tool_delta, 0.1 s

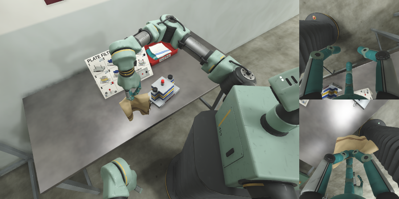R -107 568 421, 0 100 1, 75 1 -66, 0, tips 0 -7 147, 5 1 146, -10 6 147. L -123 733 78, 0 100 0, -84 0 -54, 50, tips 0 33 147, 29 -17 147, -29 -16 147. Base. Camera 913, -4 82 57, 100 5 0

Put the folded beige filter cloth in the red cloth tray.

R500499500500500500547t500532476i464481463m538477463 L499500500500500500499t500501500i500500500m500500500 B469447553
